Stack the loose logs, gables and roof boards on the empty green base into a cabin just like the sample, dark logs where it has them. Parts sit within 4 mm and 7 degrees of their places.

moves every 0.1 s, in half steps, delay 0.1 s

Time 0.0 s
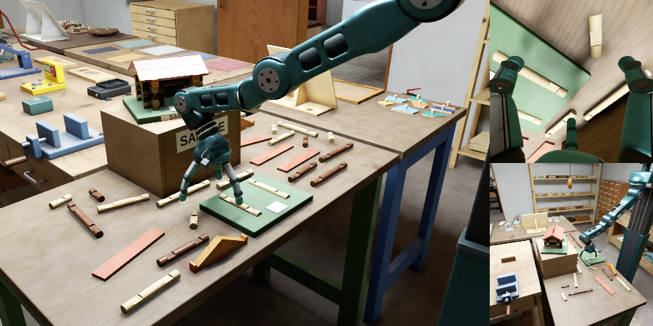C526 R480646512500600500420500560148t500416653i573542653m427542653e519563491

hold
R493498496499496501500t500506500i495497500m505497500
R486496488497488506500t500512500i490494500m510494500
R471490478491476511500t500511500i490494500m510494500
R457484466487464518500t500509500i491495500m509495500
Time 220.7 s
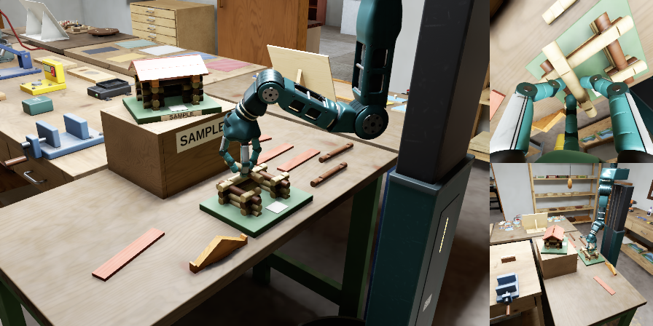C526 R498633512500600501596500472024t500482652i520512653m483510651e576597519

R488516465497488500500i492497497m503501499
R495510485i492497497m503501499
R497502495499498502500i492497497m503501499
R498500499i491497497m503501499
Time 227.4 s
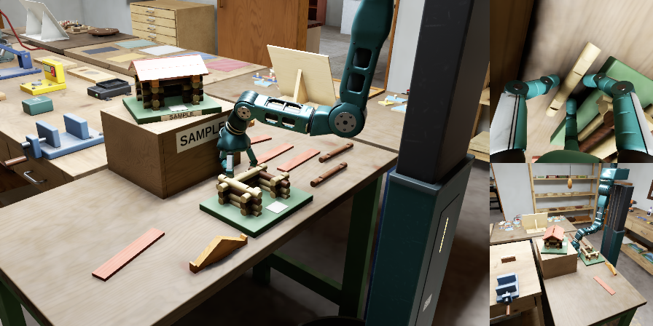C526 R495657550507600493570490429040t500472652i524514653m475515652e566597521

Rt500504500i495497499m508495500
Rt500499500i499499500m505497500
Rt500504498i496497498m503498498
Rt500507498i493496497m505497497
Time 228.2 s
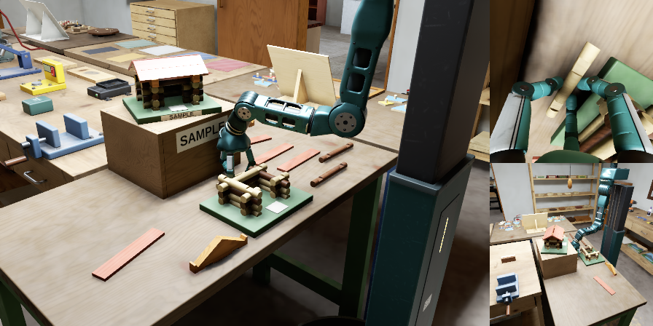C526 R495657550507600493570490429024t500477653i516509652m483510652e566597521

R500464500
R500448500
R500432500
R499420502
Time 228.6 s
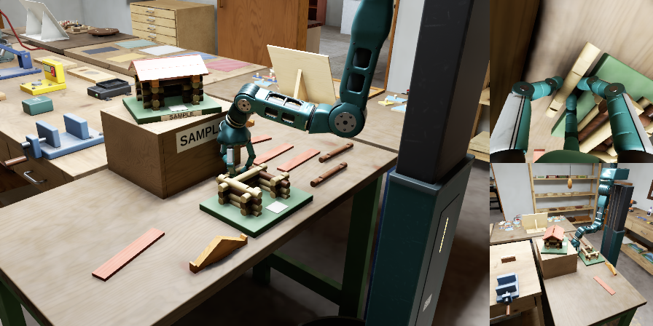C526 R495648550507600493570490429024t500477653i516509652m483510652e565597521

R500424500500500500500
R500438500
R500458500m502498499
R500476500
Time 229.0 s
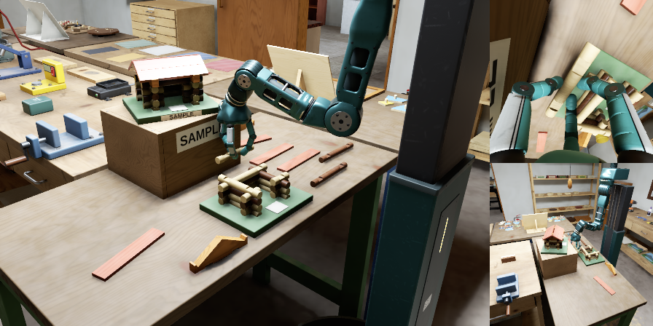C526 R495634550506600493570491429024t500477653i516509652m483510652e563597522

R500490500m502497499
Ri498498499m502497499
Ri498498499m502497499
Ri498497499m501497499
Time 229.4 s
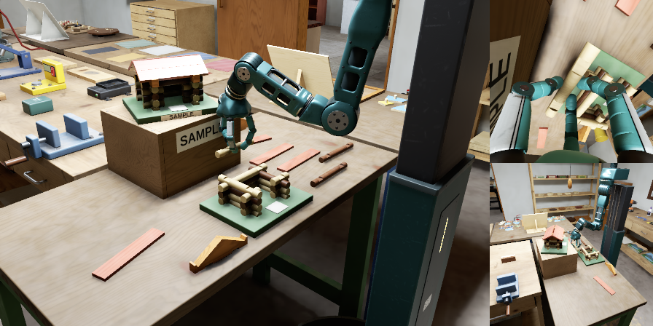C526 R495631550507600493570490429024t500477653i516509652m483510652e562596522

Ri498497499m501497499 B499500500
Ri498497499m501497499 B493500500
Rt500508497i498497499m501497499 B483500500
Ri498497499m501497499 B471500500
Ri498497499m501497499 B459500500
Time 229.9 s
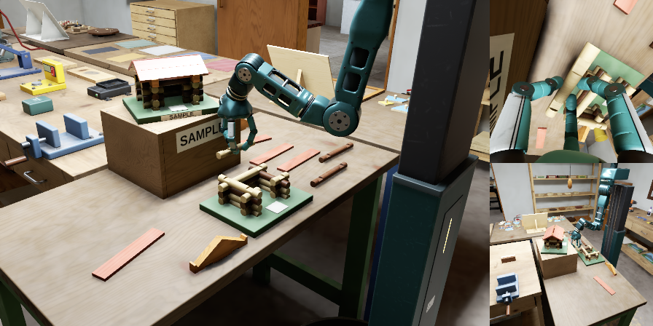C526 R497631549507599493570490429024t500477653i516509652m483510652e564596520

Ri498497499m501497499 B449500500
Ri498497499m501497499 B443500500
Ri498497499m501497499 B438500500
Ri498497499m501497499 B436500500
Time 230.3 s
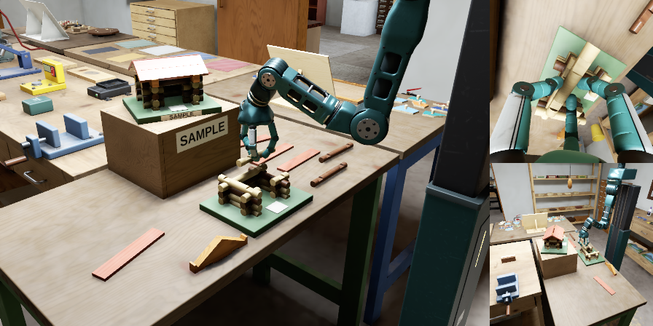C526 R516631532507600493570490429024t500477653i516509652m483510652e584596501

Ri498497499m501497499 B436500499
Ri498497499m501497499 B439500499
Ri498497499m501497499 B444500500
Ri498497499m501497499 B451500500
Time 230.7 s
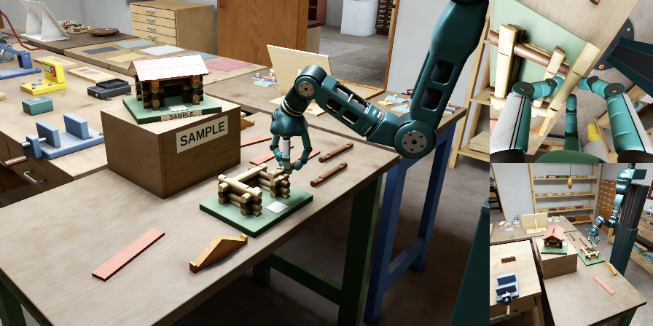C526 R533631516507600493570490429024t500477653i516509652m483510652e600596487

Ri498497499m501497499 B461500500
Ri498497499m501497499 B472500500
Ri498497499m501497499 B485500500
Ri498497499m501497499
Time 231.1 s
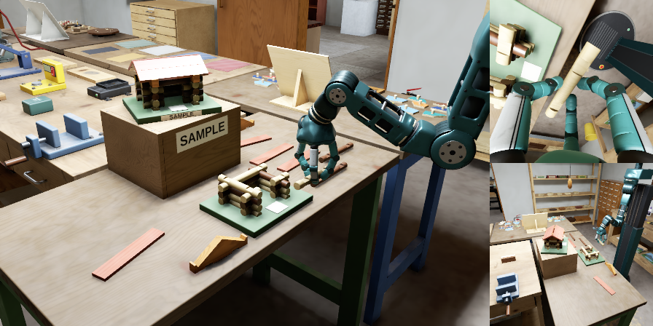C526 R547630503507600494570491429024t500477653i516509652m483510652e613596475

Ri498497499m501497499
Ri498497498m501497499
Ri498497498m501497499
Ri499497499m501497499
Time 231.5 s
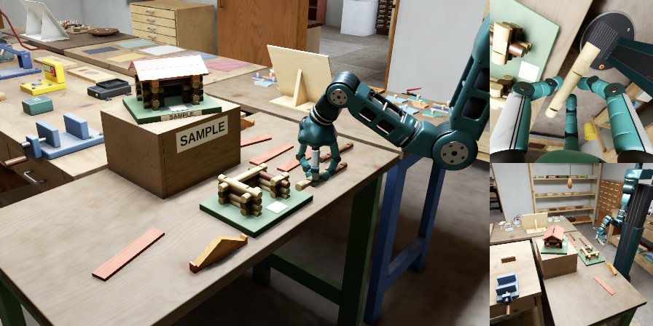C526 R547631503507600493570490429024t500477653i516509652m483510651e614596475

Ri499497499m501497499
Ri499497499m501497499
Ri499497499m501497499
Ri499497499m501497499
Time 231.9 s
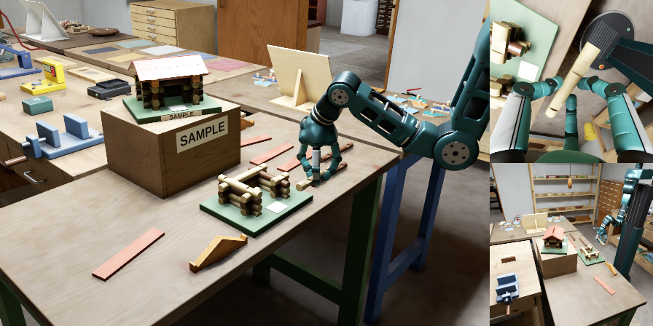C526 R547631503507600493570490429024t500477653i516509652m483510651e613596475

Ri499497499m501497499
R499500502500504500500i499497499m501497499
R495500506500510500500i499497499m501497499
R485500514502520501500i499497499m501497499
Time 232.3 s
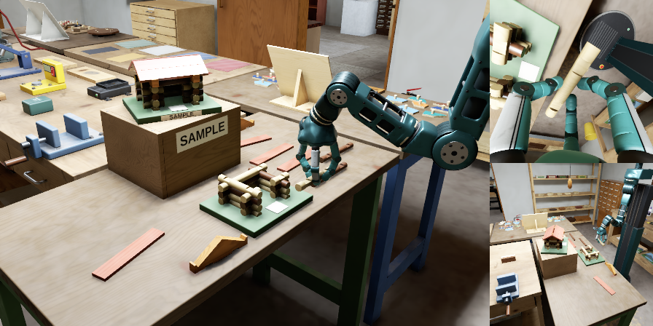C526 R547631503507600493569490428024t500477653i516509652m483510651e613596475

R475500523502534501500i499497499m501497499
R465500531503550500500i499497499m501497499
R456500539503564500500i499497499m501497499
R448500545503574503500i499497499m501497499
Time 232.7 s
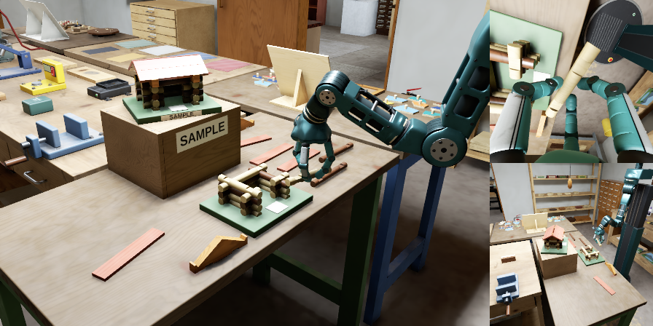C526 R542631508505600493549491413024t500477653i516509652m483510651e607595477

R444500550502578501500i499497499m501497499
R444500550502580501500i499497499m501497499
R444500550500580500500i499497499m501497499
R448502548499576502500i499497499m501497499
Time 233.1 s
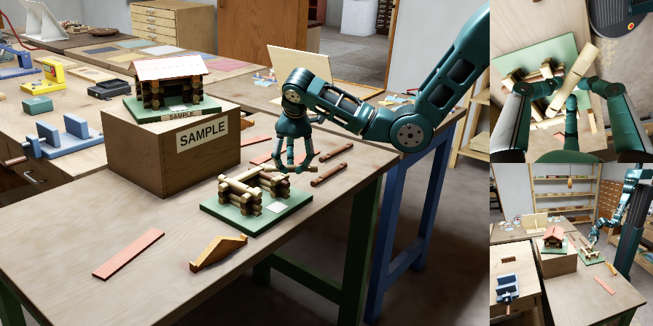C526 R530631518499600492494492400024t500477653i516509652m483510651e590589483

R451504545499570502500i499497499m501497499
R460508537499558502500i499497499m501497499
R471508528499544502500i499497499m501497499
R480510517499530502500i499497499m501497499
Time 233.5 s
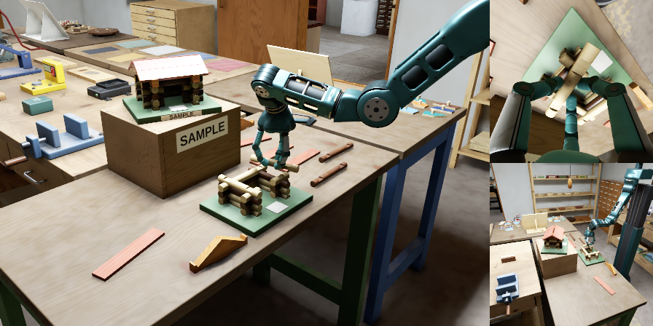C526 R520632528495600492445491417024t500477653i516509652m483510651e574577492

R488512508499518502500i499497499m501497499
R495510503499508502500i499497499m501497499
Ri499497499m501497499
R502500501500500500500i499497499m501497499
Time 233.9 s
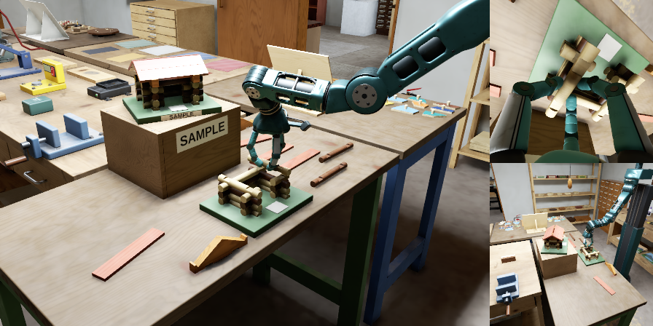C526 R517635530493599492433489427024t500477653i516509651m483510651e569572495

Ri499497499m501497499
Ri499497499m501497499
R500504500i499497499m501497499
R501512498500502500500i499497499m501497499
R503516497i499497500m501497500
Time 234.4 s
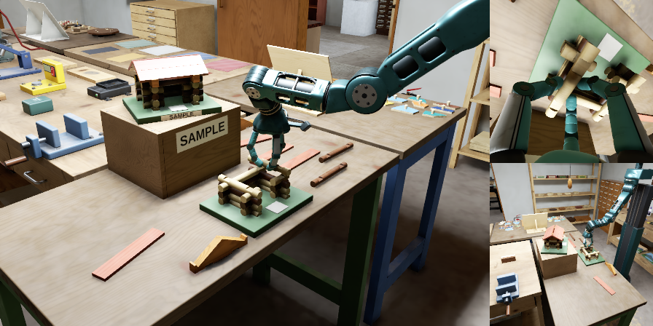C526 R517635530493599492433489427024t500477653i516509651m483510651e569572495

R503514497i499497500m501497500
R501510498i499497499m501497499
Ri498497499m501497499
R500502500i499497499m501497499
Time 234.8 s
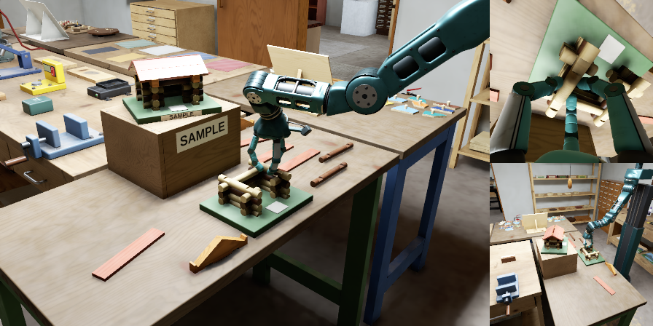C526 R517638530493599492432489427024t500477653i516509652m483510652e570572495

R497502500i499497499m501497499
Ri499497499m501497499
R500500503i499497499m501497499
R503500503i499497499m501497499
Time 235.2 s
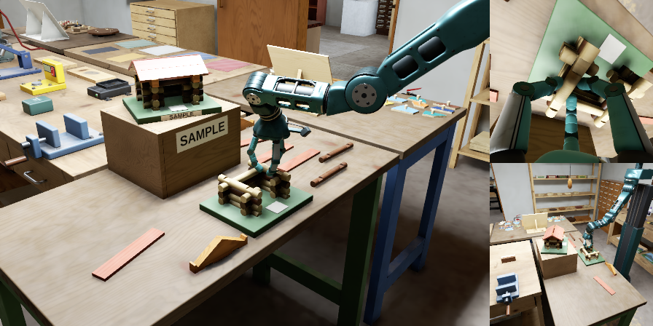C526 R517638530493599492432489427024t500477653i516509652m483510652e569572495

R506500500i499497499m501497499
Ri499497499m501497499
R500500497i499497499m501497499
R497502497i499497499m501497499
